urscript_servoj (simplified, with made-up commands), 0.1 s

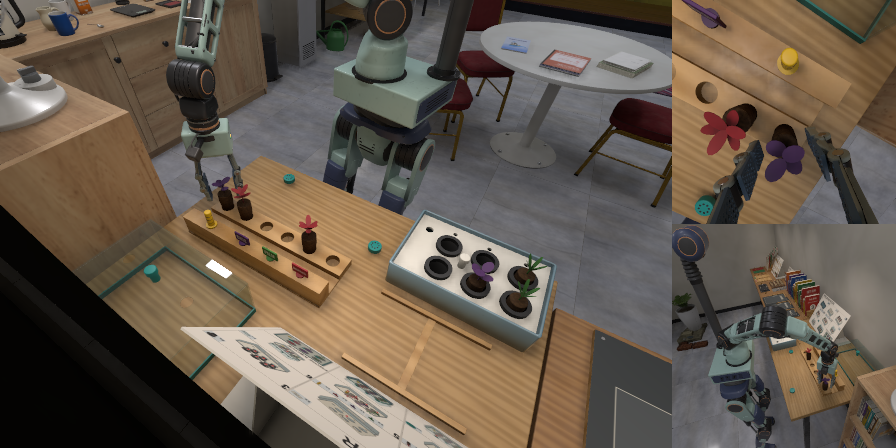R joints 46 55 42 104 -54 43 -27, 502 -119 80, 0 0 -100, 80 -60 0, 60. Torso joints 443. Camera 812 505 644, -53 -43 -73, -65 76 3
servoj([0.7998, 0.9617, 0.7330, 1.8215, -0.9396, 0.7473, -0.4660])
rq_move(144)
set_torso([0.443])

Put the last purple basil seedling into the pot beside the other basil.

rq_move(205)
